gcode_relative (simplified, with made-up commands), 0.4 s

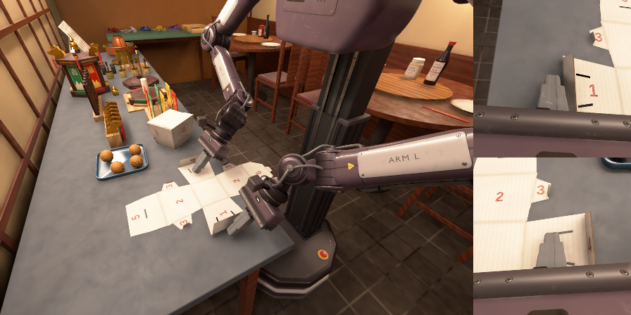R 398 -91 777, 68 5 -73, 6 -100 0, 0. L 400 168 780, 68 -10 -73, -7 -100 7, 0. Base. Camera 544 431 1237, -39 -69 -61, -88 48 2

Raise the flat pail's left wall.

T1 G91 G1 X0.0 Y0.0 Z0.0 A0.0 B0.0 C0.0 S0.5
T2 G91 G1 X-0.1 Y-10.1 Z3.9 A-7.9 B0.0 C0.1 S0.3
